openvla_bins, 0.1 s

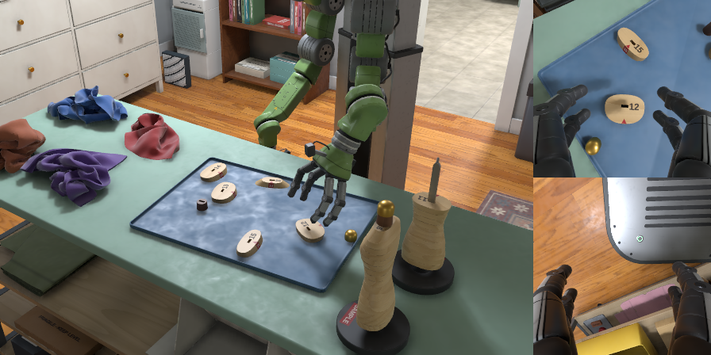R 5 40 2192, 1 85 52, 51 45 -74, 126, tips 18 -74 147, 18 74 147, -18 74 147, -18 -74 147. L 96 63 1354, -45 85 27, -42 -47 78, 90, tips 18 53 147, 18 -53 147, -18 -53 147, -18 53 147. Base. Camera 1627, -1 -85 -52

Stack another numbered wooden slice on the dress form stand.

128 128 128 128 128 128 255 128 128 128 128 128 128 128 128 128 128 128 128 127 131 131 129 129 128 183 128 128 128 128 128 128 128 128 128 128 128 128 128 128 128
